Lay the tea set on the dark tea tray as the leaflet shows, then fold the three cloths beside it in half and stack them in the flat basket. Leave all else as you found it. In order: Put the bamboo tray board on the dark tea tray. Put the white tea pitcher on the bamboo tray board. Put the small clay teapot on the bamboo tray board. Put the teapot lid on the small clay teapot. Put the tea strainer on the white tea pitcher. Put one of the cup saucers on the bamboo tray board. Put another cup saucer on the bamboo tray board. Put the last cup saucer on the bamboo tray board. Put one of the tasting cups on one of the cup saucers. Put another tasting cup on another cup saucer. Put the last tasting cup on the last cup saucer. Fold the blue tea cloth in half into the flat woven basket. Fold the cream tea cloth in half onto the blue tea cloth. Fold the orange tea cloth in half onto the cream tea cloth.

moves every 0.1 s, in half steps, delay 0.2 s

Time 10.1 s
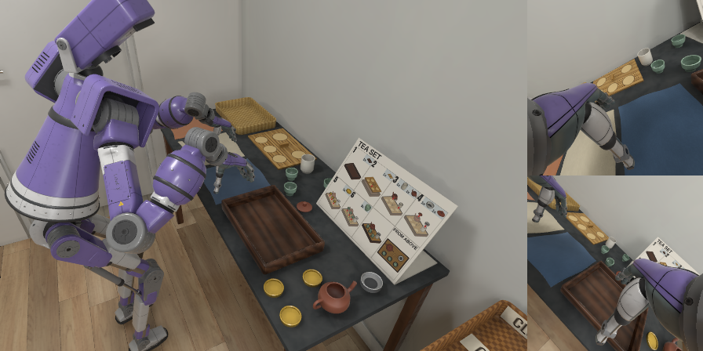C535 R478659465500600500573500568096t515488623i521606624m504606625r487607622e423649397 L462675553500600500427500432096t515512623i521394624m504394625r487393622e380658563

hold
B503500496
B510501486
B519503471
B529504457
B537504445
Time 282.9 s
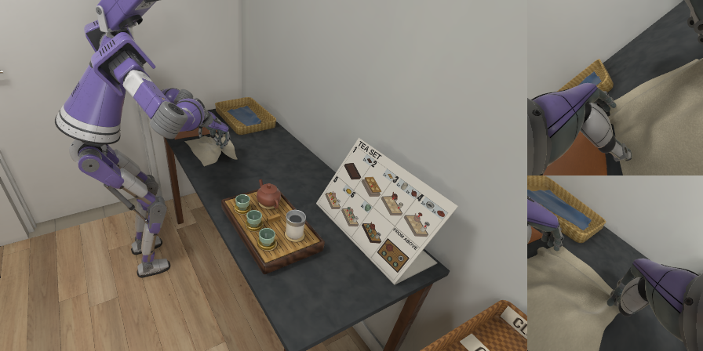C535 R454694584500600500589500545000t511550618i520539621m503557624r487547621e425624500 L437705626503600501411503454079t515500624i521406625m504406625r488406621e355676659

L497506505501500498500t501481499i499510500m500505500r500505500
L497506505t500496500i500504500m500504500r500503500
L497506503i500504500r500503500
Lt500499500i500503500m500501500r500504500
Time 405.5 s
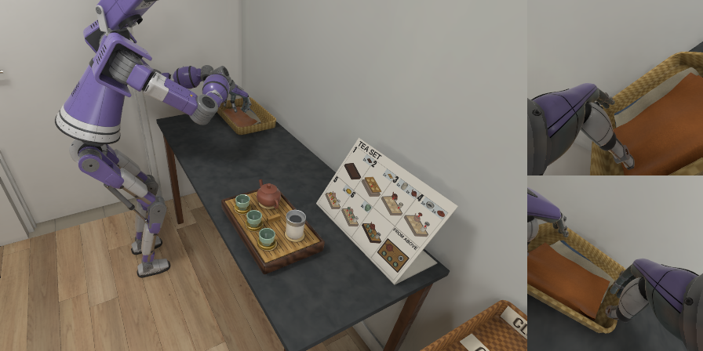C535 R472683652500600500588500547025t515527624i521567625m504567625r487567621e442645566 L461692702517598509413520455096t515512623i521394624m504393625r487393621e356662687

L486472503496500509500
L486470503494500510500
L488472503496500507500
L491478504497500505500
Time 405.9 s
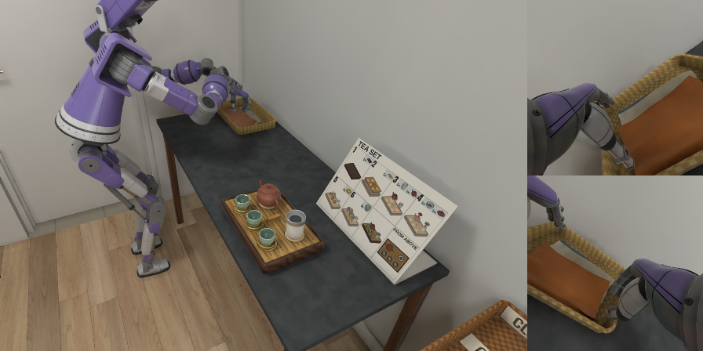C535 R472683652500600500588500547024t515527624i521567625m504567625r487567621e442645566 L458687703511599507412513455096t515512623i521394624m504393625r487393621e357660689

L492482502497500505500
L494488501497500505500
L496492501
hold
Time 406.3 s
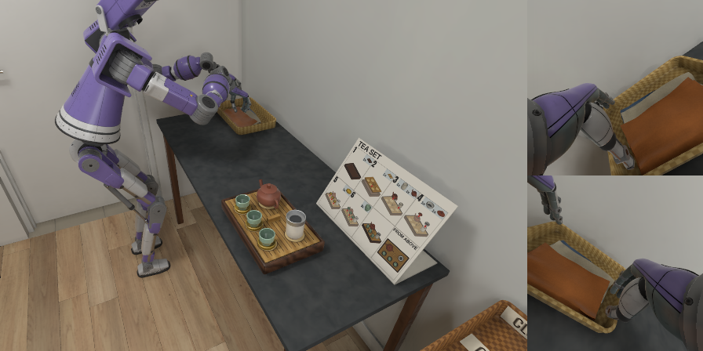C535 R472683652500600500588500547024t515527624i521567625m504567625r487567621e441645566 L456682703507600504411508455096t515512623i521394624m504393625r487393621e358658691

hold
hold
L494498501499500502500
L486496501e490494511
L478494503499500502500
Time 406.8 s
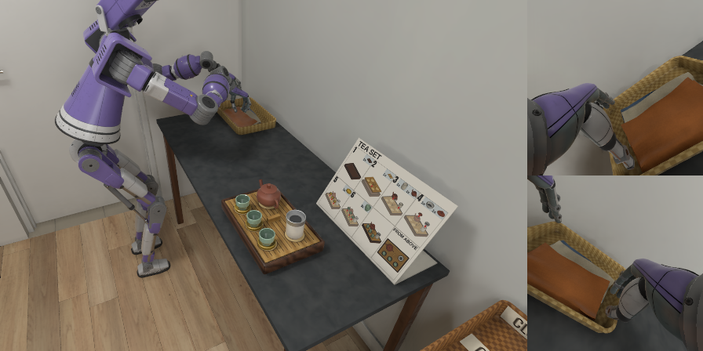C535 R472683652500600500588500547024t515527624i521567625m504567625r487567621e441645566 L455682703506600504411507455096t515512623i521394624m504393625r487393621e358657692

L470492503499500502500
R498502507 L464490505497500505500
R496504517 L462490503
R495506528501502498500 L464490505497500503500
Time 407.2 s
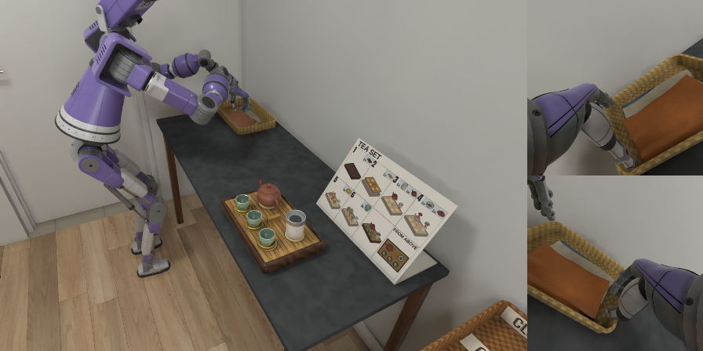C535 R472683652500600500588500547024t515527624i521567625m504567625r487567621e441645566 L451681704505600503411505454096t515512623i521394624m504393625r487393621e355657694

R493508537 L462490503497500505500
R490510544501500498500 L461490501
R491508546501500498500 L462492497499500502500
R493510545501502498500 L464496495497500503500
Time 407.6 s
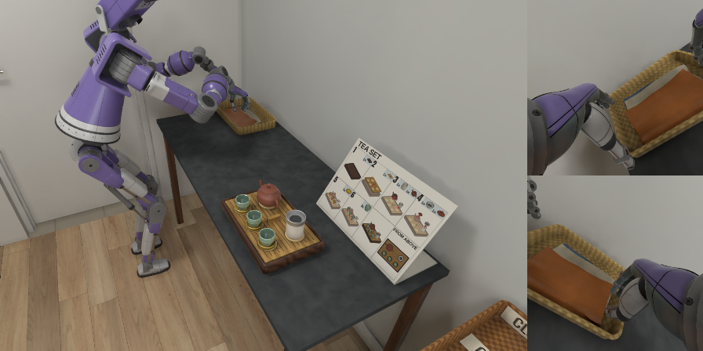C535 R471684658501600500589499546024t515527624i521567625m504567625r487567621e440645571 L442678705502600501411502454096t515512623i521394624m504393625r487393621e349656697

R493512545501502498500 L463496493
R495514545501500498500 L462498489
R497516544503500497500 L462498487
R498518542501500498500 L464500486
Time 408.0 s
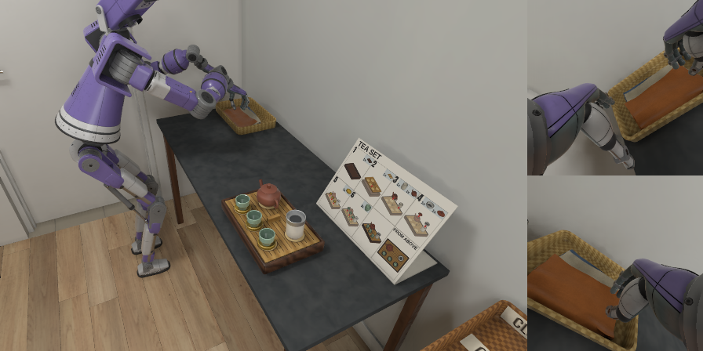C535 R469687668502600501589498546024t515527624i521567625m504567625r487567621e437645581 L434677704500600500411500454096t515512623i521394624m504393625r487393621e342656698

R500522543501500498500 L464500486
R502522541 L464500486
R501524539501500498500e483488539 L465502484
R500530531e490486533 L465500484
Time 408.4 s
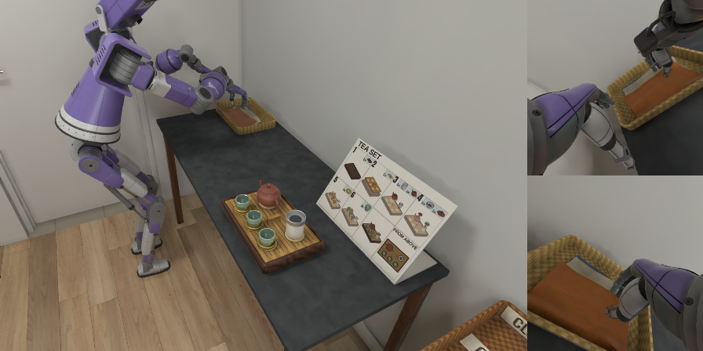C535 R469692679504600502589496546024t515527624i521567625m504567625r487567621e432644592 L425677701500600500411500454096t515512623i521394624m504393625r487393621e333657699

R500534518e493488522 L468500487
R500534508e495494512 L472500488
R500526502e497498505 L477500491
R500522500e499500502 L484502494
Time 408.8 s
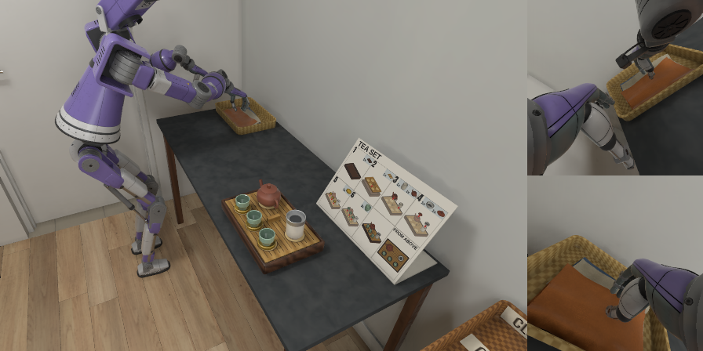C535 R469697684504600502589495546024t515527624i521567625m504567625r487567621e431642597 L418677698500600500411500454096t515512623i521394624m504393625r487393621e327657699

R500514500e500496502 L491500496
L496500499
hold
hold
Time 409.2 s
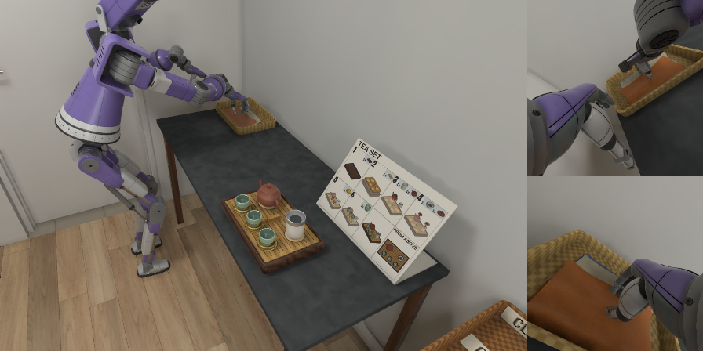C535 R469702684505600502589495546024t515527624i521567625m504567625r487567621e430641599 L414677696500600500411500454096t515512623i521394624m504393625r487393621e324656699

R500502500
R500506500
R500508500e502494501
R500508500e505490503
R500508500e503492503
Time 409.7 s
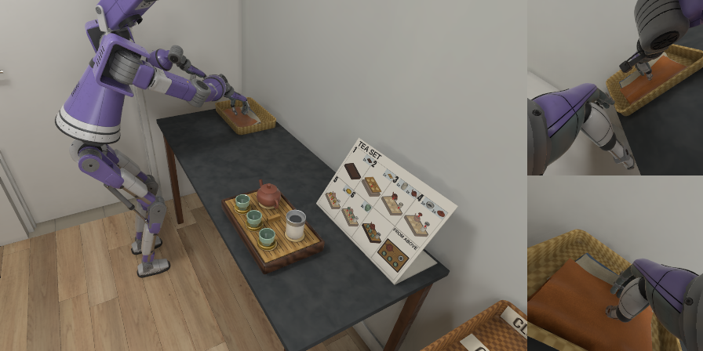C535 R469703684505600502589495546024t515527624i521567625m504567625r487567621e430641599 L414677696500600500411500454096t515512623i521394624m504393625r487393621e323656699

R500508500e501494504
R500508500e501496504
R500508500e501496504
R500510500e501498504
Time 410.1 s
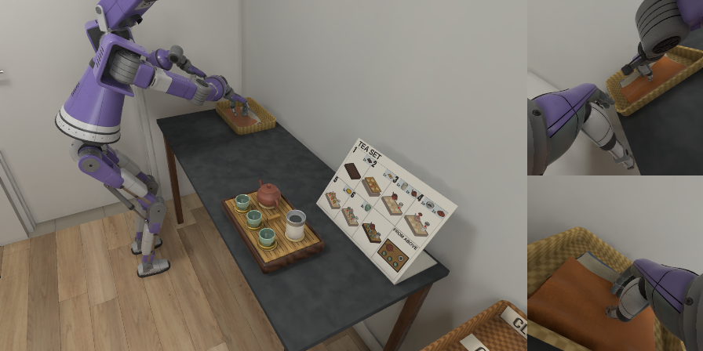C535 R469705684505600502589495546024t515527624i521567625m504567625r487567621e431639600 L414677696500600500411500454096t515512623i521394624m504393625r487393621e323656699

R500508500
R500508500
R500508500
R500510500
